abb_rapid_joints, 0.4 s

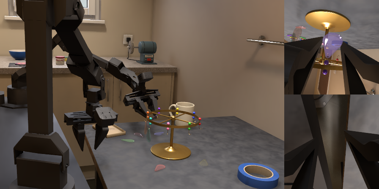R joints 56 1 127 4 54 136, 215 -220 72, -6 1 -100, 99 14 -6, 38. L joints 41 47 64 57 36 -81, 497 -50 91, 16 -79 -59, 99 14 7, 27. Camera 11 -1043 436, 39 89 -23, 92 -40 5
T_ROB_R: MoveAbsJ [56.2,0.6,127.2,3.7,53.8,136.0], vmax, fine, tool0;
T_ROB_R: g_MoveTo 38.4;
T_ROB_L: MoveAbsJ [41.5,47.3,63.9,57.0,35.7,-80.9], vmax, fine, tool0;
T_ROB_L: g_MoveTo 27.4;

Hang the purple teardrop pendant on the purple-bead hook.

T_ROB_L: MoveAbsJ [41.5,47.7,63.4,57.1,35.8,-80.9], vmax, fine, tool0;
T_ROB_L: g_MoveTo 26.3;
